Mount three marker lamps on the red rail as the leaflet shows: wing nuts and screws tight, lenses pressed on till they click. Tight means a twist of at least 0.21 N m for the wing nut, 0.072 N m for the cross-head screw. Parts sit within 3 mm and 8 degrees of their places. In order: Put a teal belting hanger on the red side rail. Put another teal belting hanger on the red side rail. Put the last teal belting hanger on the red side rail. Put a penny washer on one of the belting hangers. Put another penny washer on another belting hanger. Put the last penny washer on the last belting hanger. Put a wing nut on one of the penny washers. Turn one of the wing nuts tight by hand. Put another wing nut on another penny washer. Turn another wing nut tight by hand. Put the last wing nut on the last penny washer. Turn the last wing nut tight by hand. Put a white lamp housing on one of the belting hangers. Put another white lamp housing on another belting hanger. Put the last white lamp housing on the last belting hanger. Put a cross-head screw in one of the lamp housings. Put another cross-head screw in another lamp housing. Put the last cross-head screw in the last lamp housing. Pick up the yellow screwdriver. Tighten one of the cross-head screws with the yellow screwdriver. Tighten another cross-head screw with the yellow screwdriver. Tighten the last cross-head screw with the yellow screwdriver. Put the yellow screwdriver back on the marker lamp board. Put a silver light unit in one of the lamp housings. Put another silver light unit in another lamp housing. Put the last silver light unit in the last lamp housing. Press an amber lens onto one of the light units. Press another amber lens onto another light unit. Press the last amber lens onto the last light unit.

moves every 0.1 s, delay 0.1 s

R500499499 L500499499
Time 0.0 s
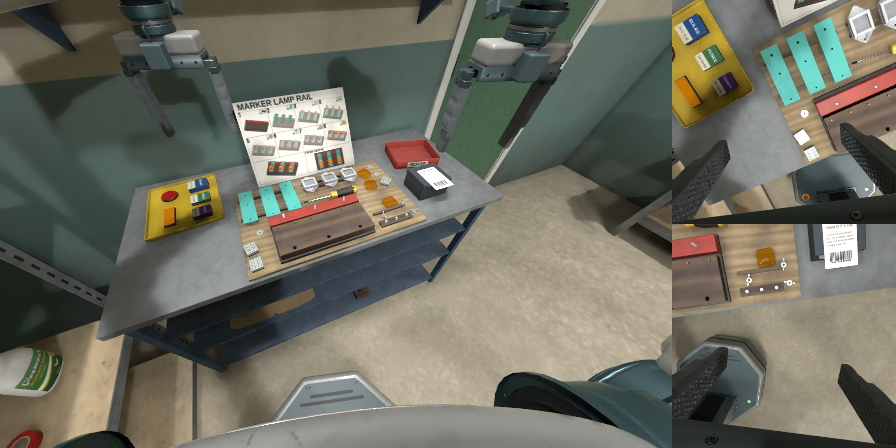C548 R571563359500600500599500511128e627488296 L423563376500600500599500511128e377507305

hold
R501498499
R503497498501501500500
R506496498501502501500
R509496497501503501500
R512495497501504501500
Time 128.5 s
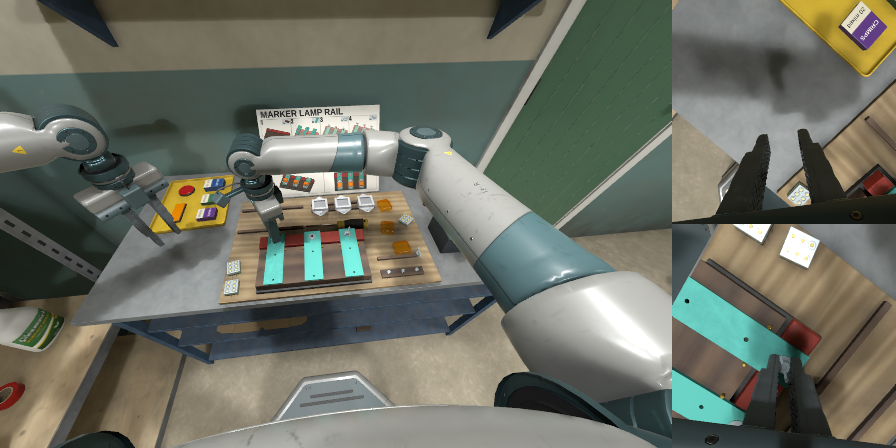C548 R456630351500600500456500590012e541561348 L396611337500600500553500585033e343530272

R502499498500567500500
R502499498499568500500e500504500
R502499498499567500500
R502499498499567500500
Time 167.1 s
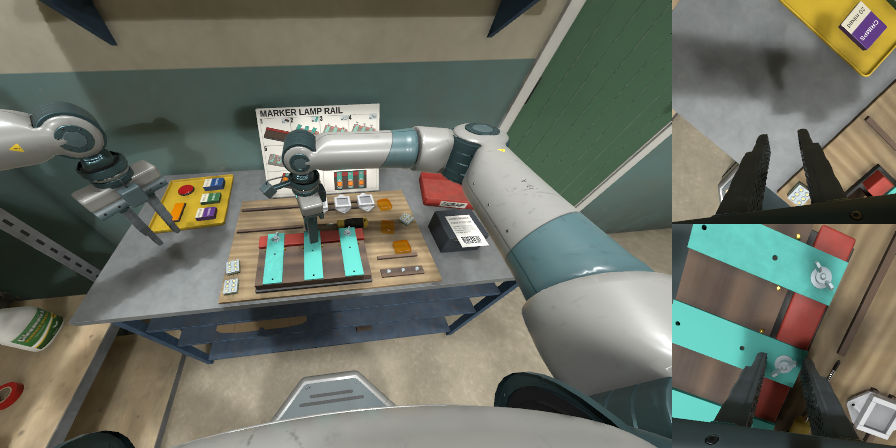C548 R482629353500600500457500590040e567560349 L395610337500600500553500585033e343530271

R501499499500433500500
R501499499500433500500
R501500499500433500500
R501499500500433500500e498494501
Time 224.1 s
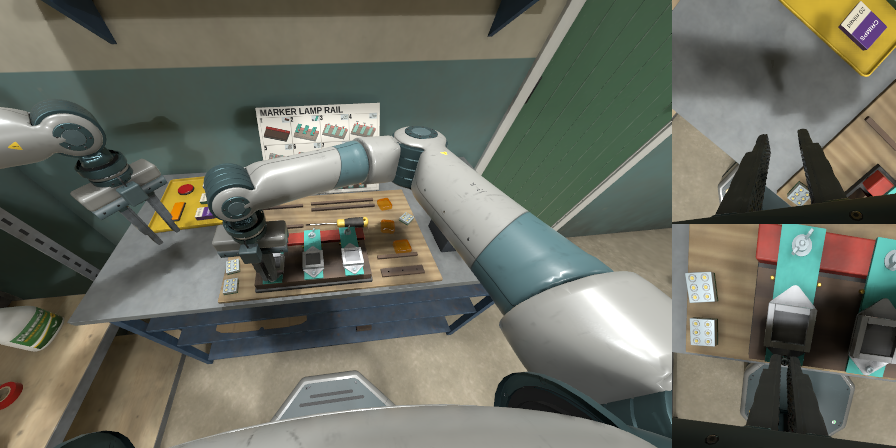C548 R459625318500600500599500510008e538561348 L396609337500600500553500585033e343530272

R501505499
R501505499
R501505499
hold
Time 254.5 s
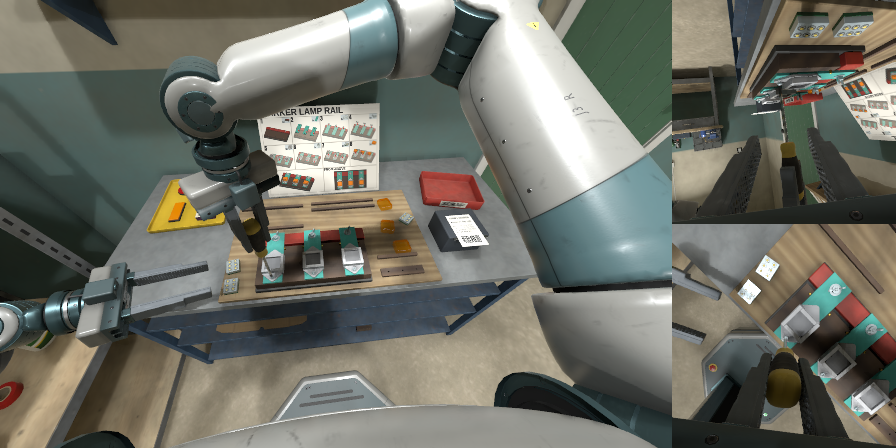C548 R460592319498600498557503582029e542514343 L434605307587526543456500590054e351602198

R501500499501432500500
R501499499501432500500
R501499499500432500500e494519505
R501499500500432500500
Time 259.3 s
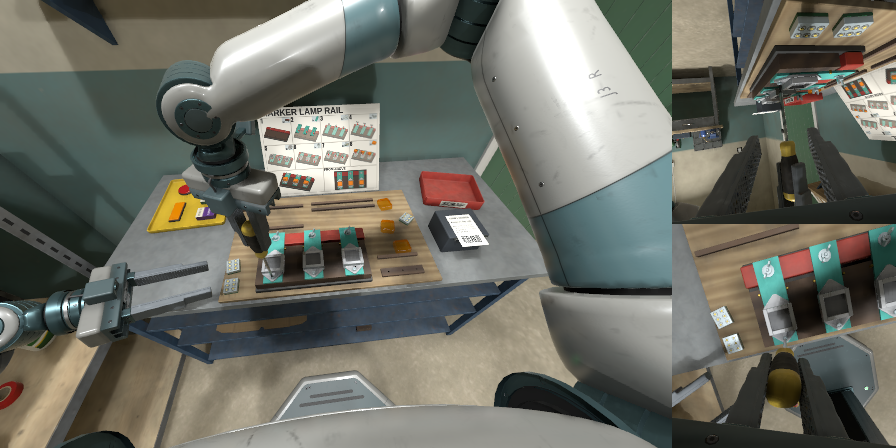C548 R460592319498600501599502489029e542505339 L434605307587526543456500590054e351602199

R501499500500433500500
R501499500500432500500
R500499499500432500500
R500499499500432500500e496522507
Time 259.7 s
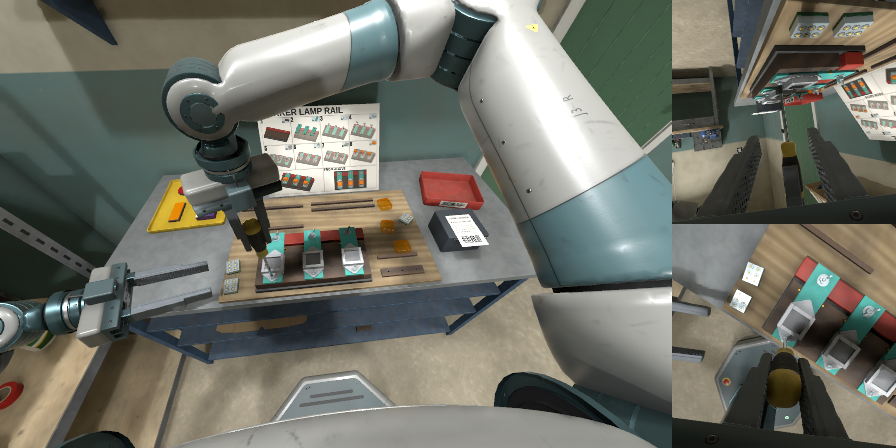C548 R460592319497600499580503560029e543512342 L434605307587526543456500590054e351602198

R501500499501432500500
R501499499501432500500
R501499499500432500500
R500499499500432500500e493519504
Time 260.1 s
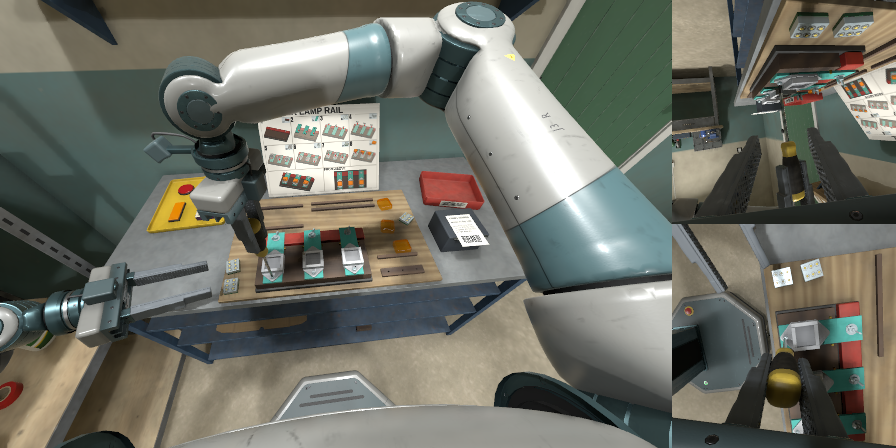C548 R460592320500600497495503600029e541523345 L434605307587526543456500590054e351602198

R501500499500432500500
R501499499501432500500
R501499499501432500500e492515502
R501499498501432500500
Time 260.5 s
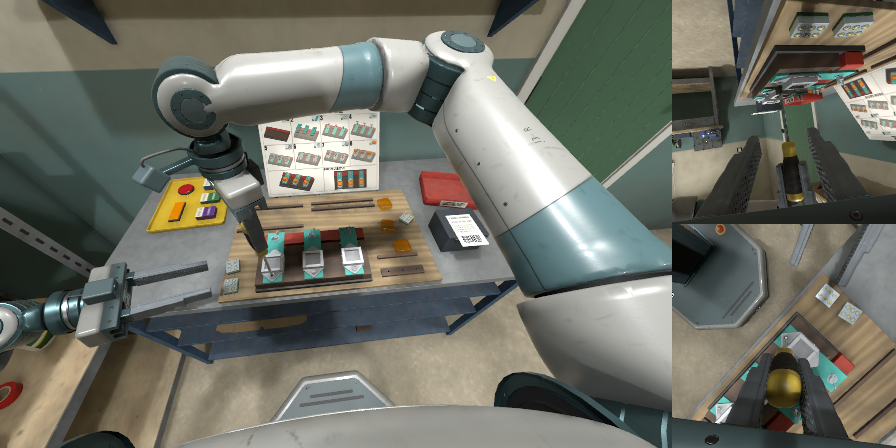C548 R459592320502600498421503561029e539529346 L434605307587526543456500590054e351602198

R501499498500432500500
R501499499500432500500e496514502
R501500499500432500500
R501499499500431500500
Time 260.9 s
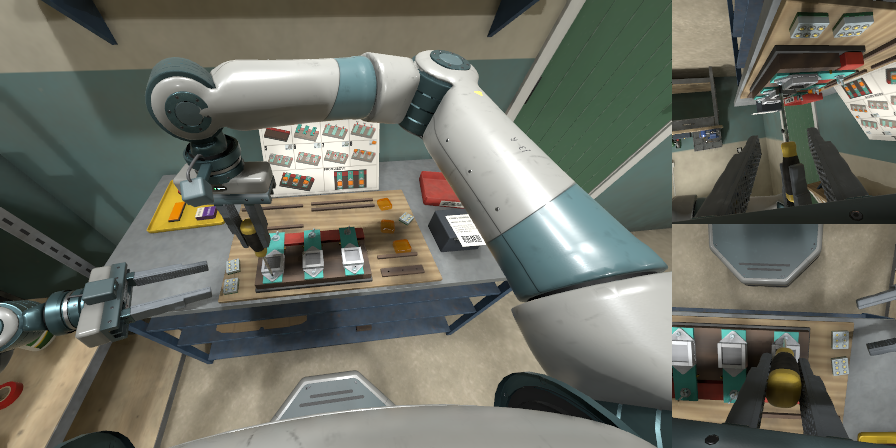C548 R459592319503600500401503490029e538533347 L434605307587526543456500590054e351602198

R501499498500431500500e497510501
R501499499500432500500
R501500499500437500500
R502502499500464500500e501499500
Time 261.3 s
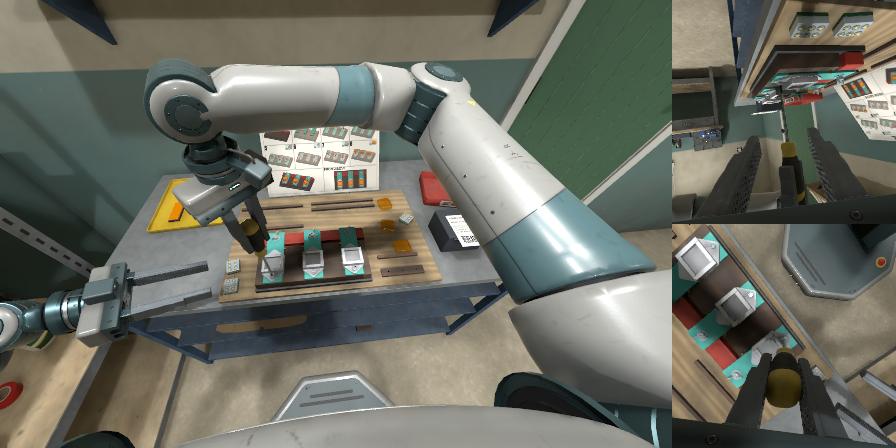C548 R459592319502600502452503412029e537538347 L434605307587526543456500590054e351602198

R501504499500496501500e504487499
R502503499500530500500e504481498
R501502499500552500500
R501502500500564500500
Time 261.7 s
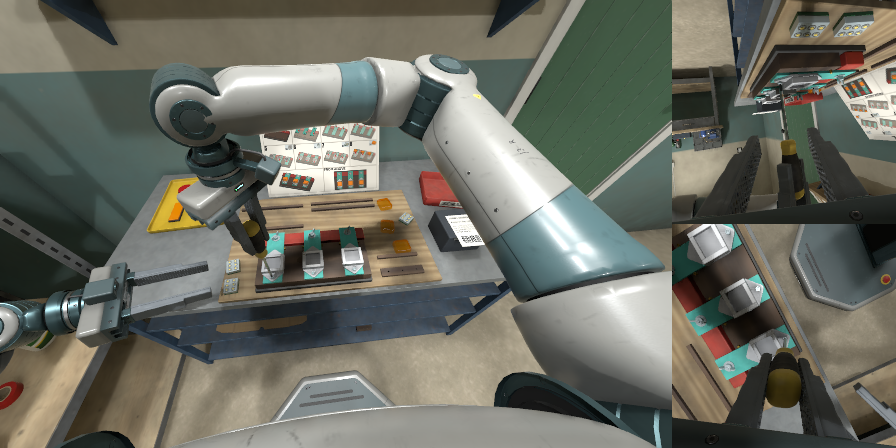C548 R459593319501600501435502424029e538533347 L434605307587526543456500590054e351602199

R501502500500567499500e499487497
R501502500500568499500
R501502500500568499500
R502502499501566500500
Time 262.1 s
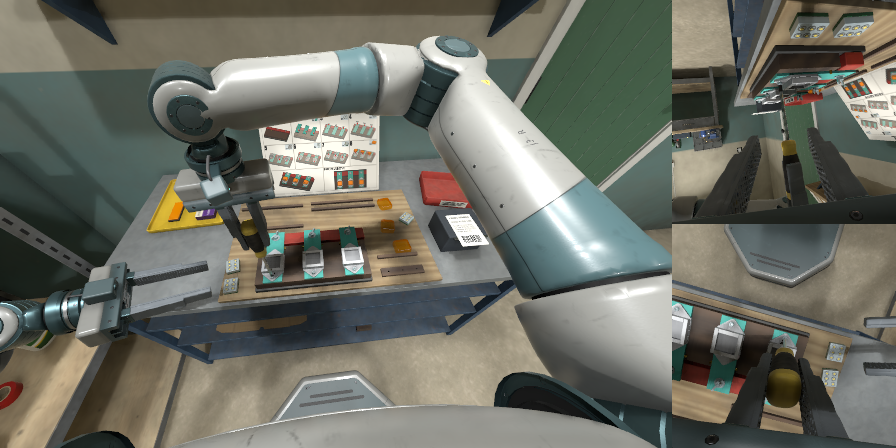C548 R459593320502600499400502498029e539527346 L434605307587526543456500590054e351602199

R502502499500564500500
R502502499500564500500
R502502500500566499500
R502502499500568499500
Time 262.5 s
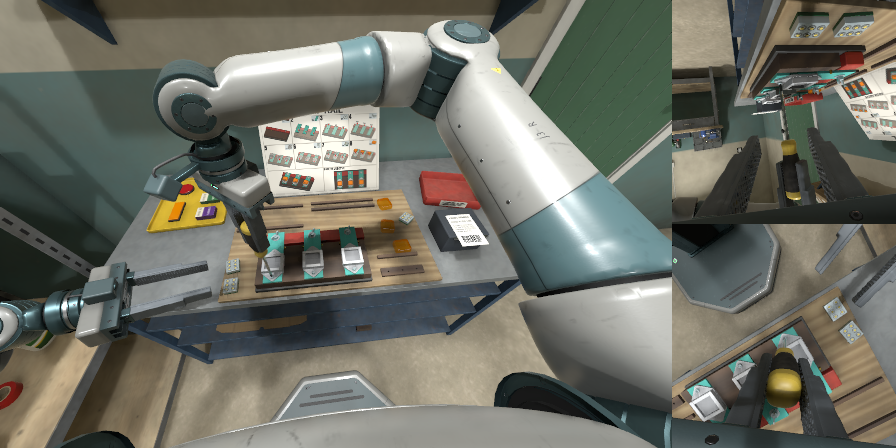C548 R459593320501600498423502564029e540525346 L434605307587526543456500590054e350602199

R502502499500568499500
R502502499500568500500
R502502499499568500500
R502502499499568500500e502480494
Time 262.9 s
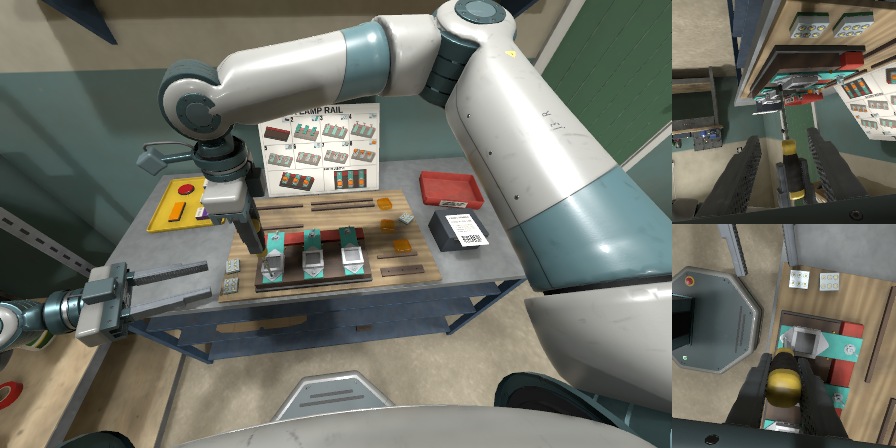C548 R459593320499600498508502600029e542518344 L434605307587526543456500590054e350602199

R502502499499568500500
R501502498500568500500
R501502498500568499500e497477490
R501502498500568500500
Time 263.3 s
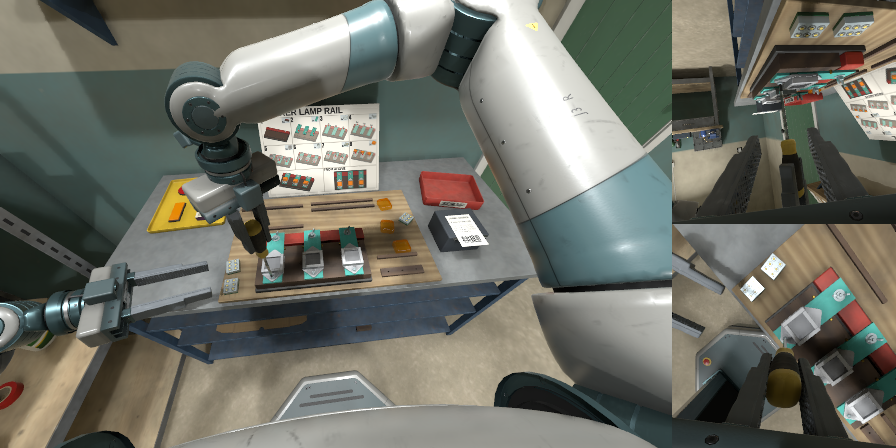C548 R459593320497600499581503559029e542510341 L434605307587526543456500590054e351603199

R501502498500568500500e495474487
R501502499500569500500
R501502499500567500500e492473484
R501500499500546500500e494478486
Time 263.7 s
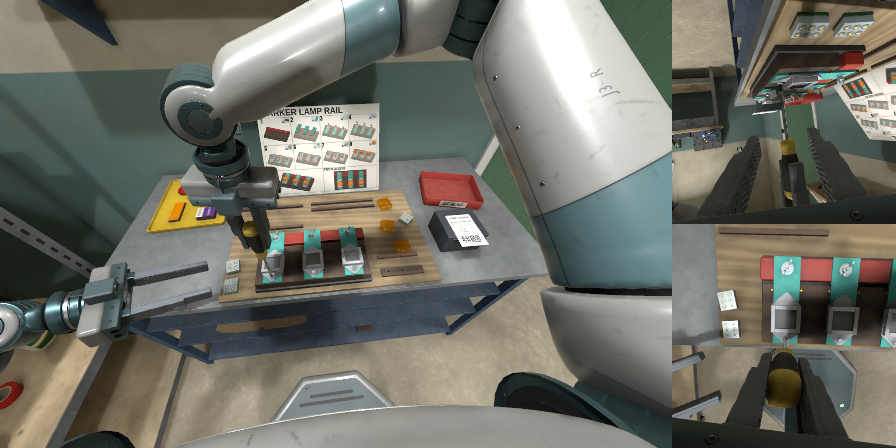C548 R460593320498600501599502488029e541502337 L434605307587526543456500590054e351602199

R501497499500518500500e496485490
R501496499500483500500
R501496499500455500500e505515510
R502498500500439501500e506526516
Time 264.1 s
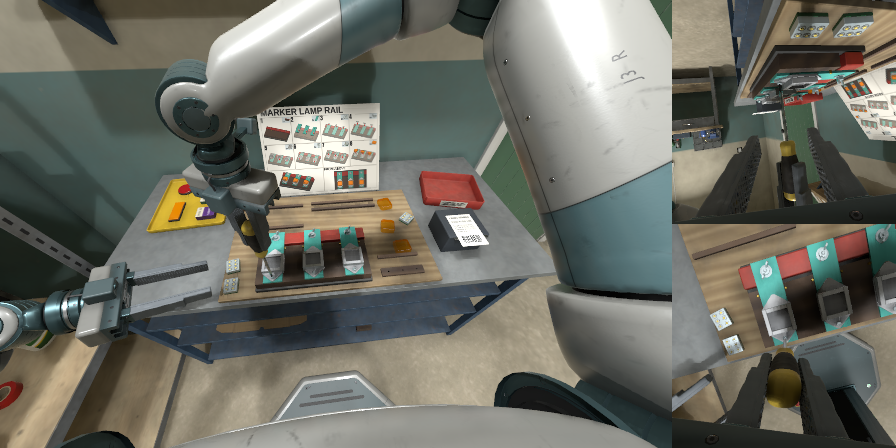C548 R460592319498600501599502485029e541498335 L434605307587526543456500590054e351602199

R502499500500434500500
R501499500501432500500
R500499499501432500500e500527512
R500499499500432500500
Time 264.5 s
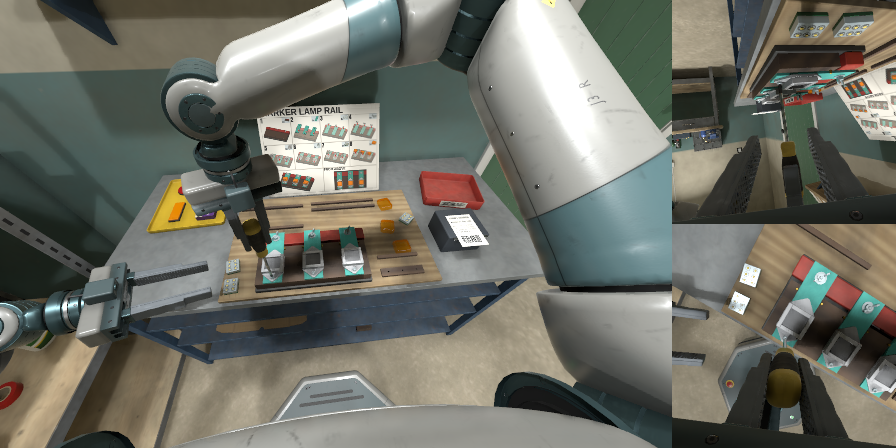C548 R460592319498600499576503565029e542509340 L434605307587526543456500590054e351602198

R501499499500432500500
R501500499500432500500e496523508
R501500499501432500500
R501499499501432500500
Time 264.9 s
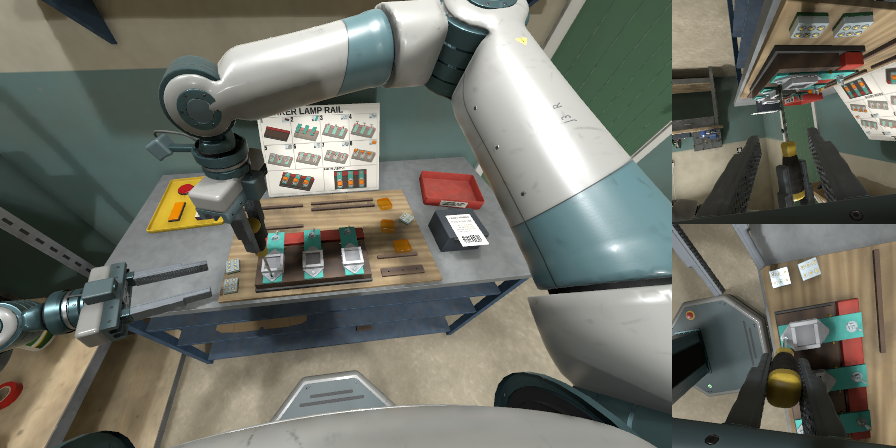C548 R459592319499600497500503600029e542517344 L434605307587526543456500590054e350602198

R501499499501432500500e494519505
R501499499500432500500
R501499499500432500500
R501499499500432500500e493516503
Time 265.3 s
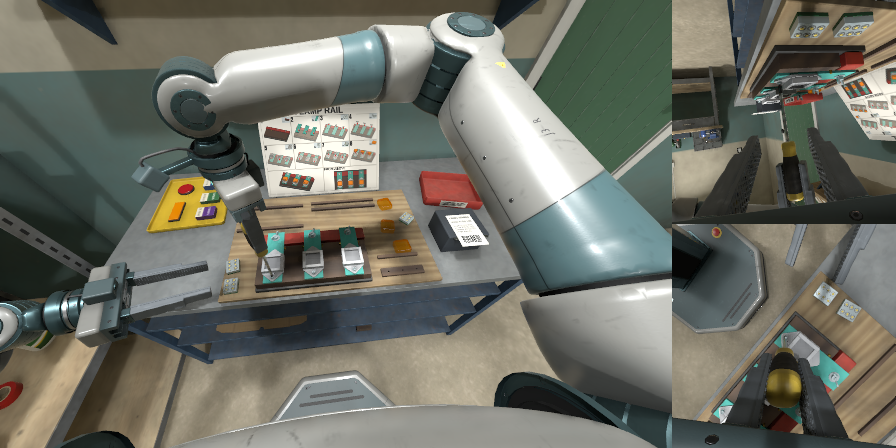C548 R459592320501600498431503572029e540523345 L434605307587526543456500590054e351602198

R501499498501431500500
R500499498501431500500
R501500498500432500500
R501499499500432500500e497513502
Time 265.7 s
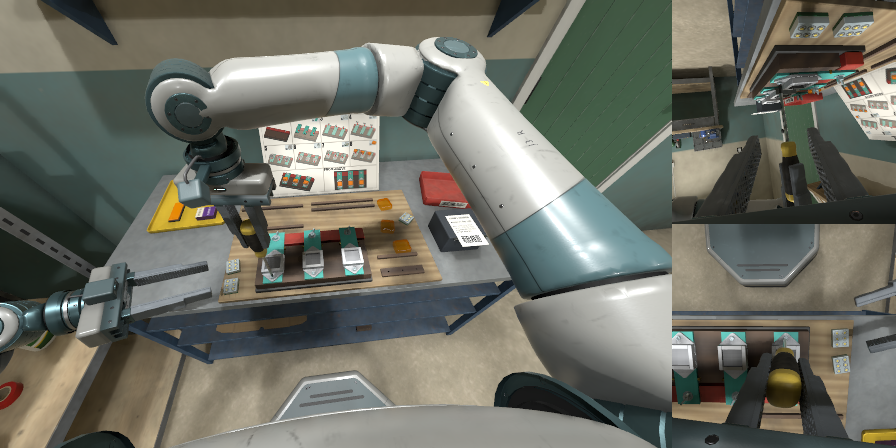C548 R459593319503600500400503493029e538529346 L434605307587526543456500590054e351602198

R501499499500432500500
R502499499500432500500
R501499499500434500500
R502499499500451500500
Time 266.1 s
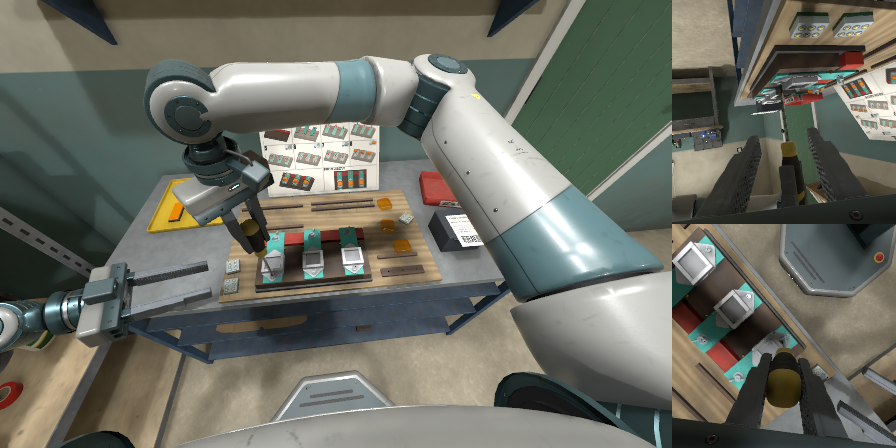C548 R459592319502600502440503420029e537534347 L434605307587526543456500590054e351602198

R501499499
R501499499500492500500
hold
R501499499
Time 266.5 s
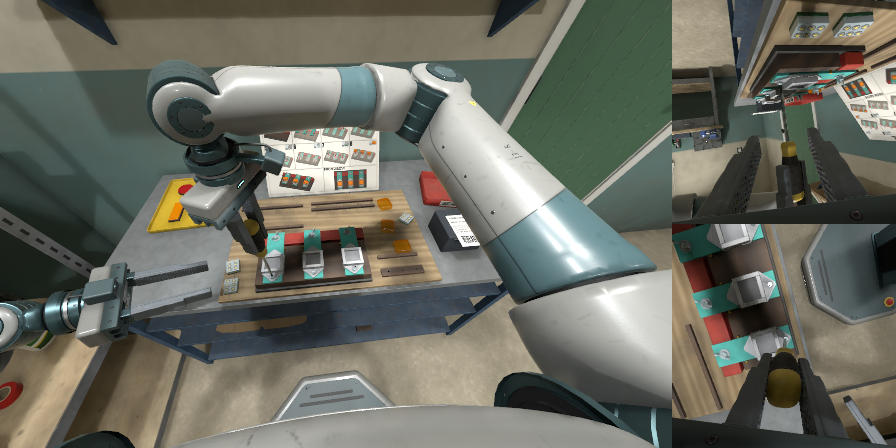C548 R459592319501600502469503405029e537537347 L434605307587526543456500590054e351602198

hold
R502502499500506500500e501498500
R502504499500515500500
R501504499500533500500
R501503500500550500500
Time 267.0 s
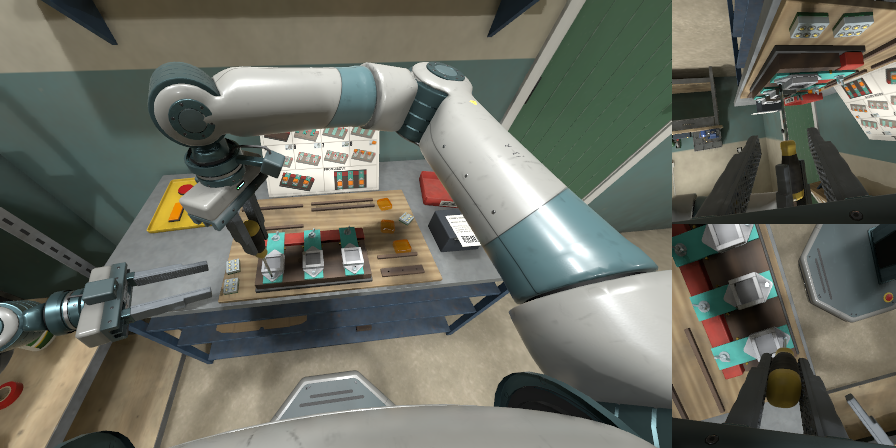C548 R459593319501600502462502407029e538536347 L434605307587526543456500590054e351602198

R501502500500562500500
R501502500500566500500e500489498
R501502500500567500500
R501502500500568499500
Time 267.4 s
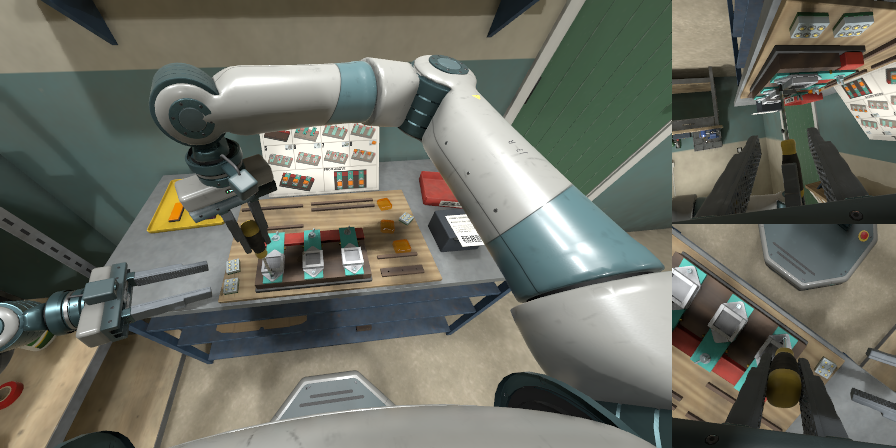C548 R459593319502600500411502453029e538533347 L434605307587526543456500590054e351602199

R502502500500568499500e502488498
R502502500500568499500
R502502499500568499500
R502502499500568499500e501484496
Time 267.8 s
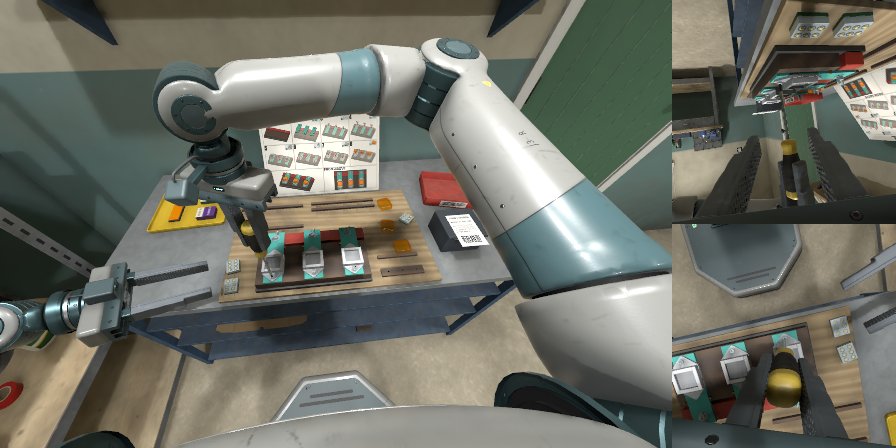C548 R459593320501600498411502546029e540528346 L434605307587526543456500590054e351602199

R502502499500567499500
R502502499500567499500
R502502499500568499500e502482495
R502502499500568499500
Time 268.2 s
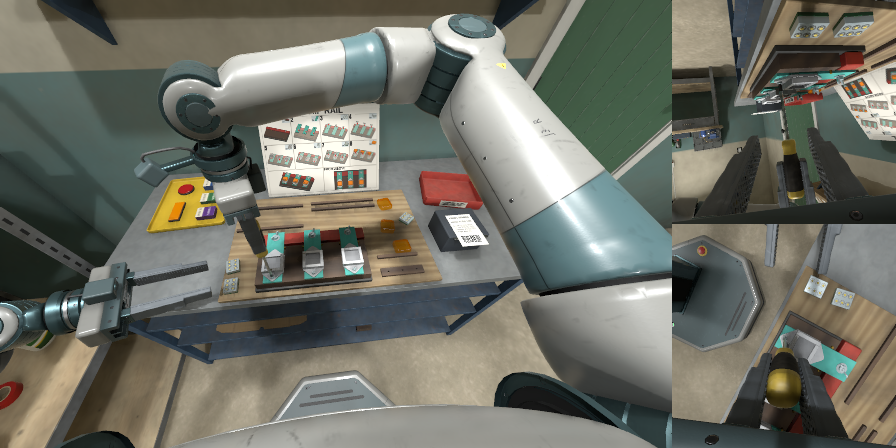C548 R459593320500600497466502594029e541522345 L434605307587526543456500590054e351602199

R502502499500568500500
R502502499500568500500e500479493
R502502499499568500500
R501502498499567500500e497476490
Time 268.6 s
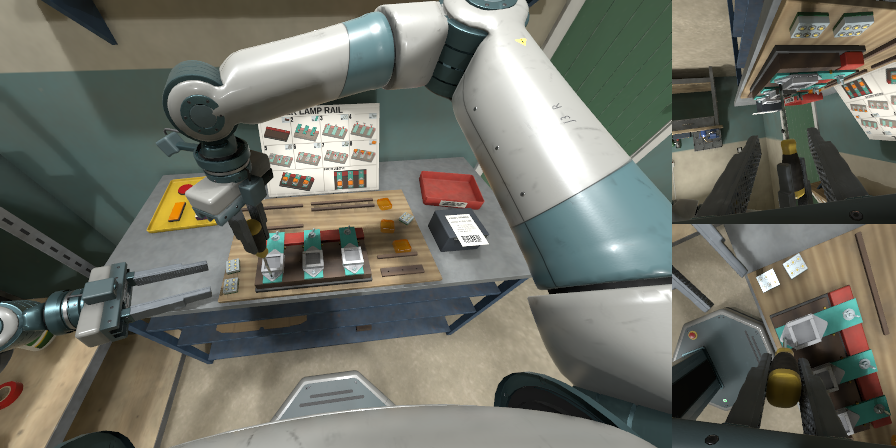C548 R459593320498600498550503587029e542515343 L434605307587526543456500590054e350602199

R501502498500567500500
R501502498500568500500
R501502498500568500500e493475486
R501502499499566500500
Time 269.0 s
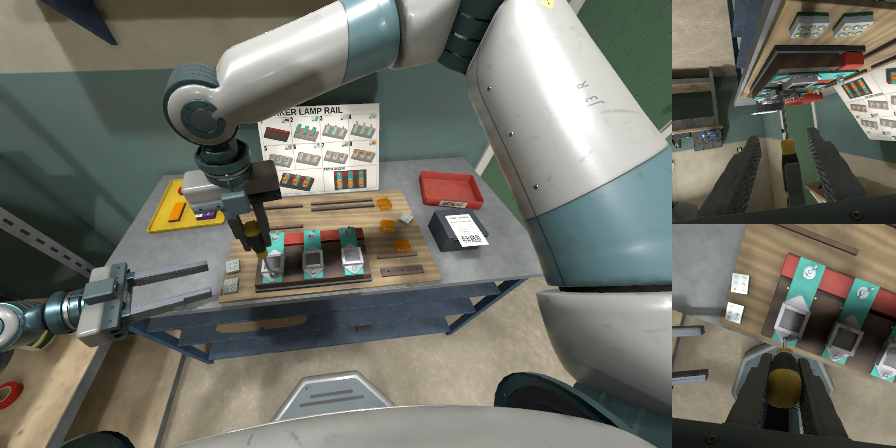C548 R460593320497600500598503520029e542506339 L434605307587526543456500590054e351602199

R501500499500545500500
R501497499500517500500
R501496499500482500500
R501496499500455500500e504516510
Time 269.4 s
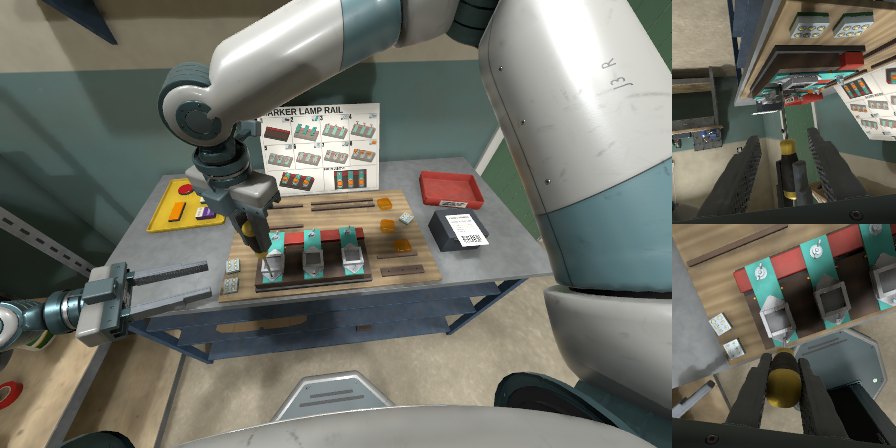C548 R460593319498600501592502462029e540499335 L434605307587526543456500590054e351602199

R501498499500439500500e504523513
R501499500500434500500
R501499500500433500500
R501499500501432500500e500526511
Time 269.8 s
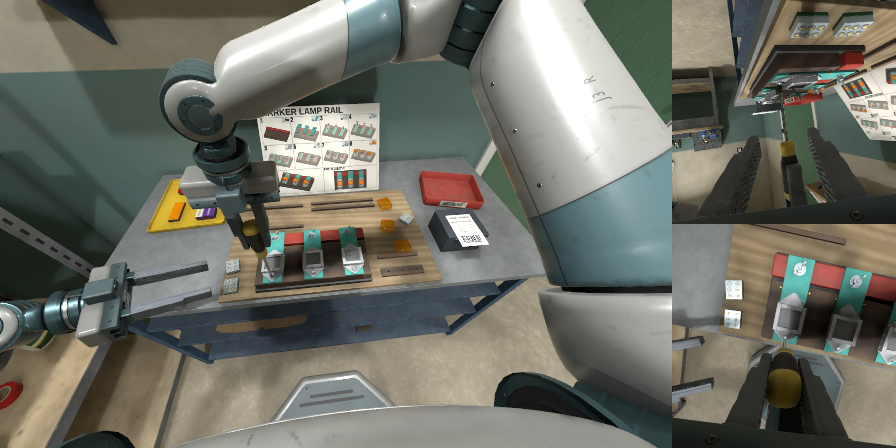C548 R460592319497600499593503537029e543509341 L434605307587526543456500590054e351602199

R501499499501432500500
R501499499501432500500
R501499499500432500500e495522507
R500500499500431500500
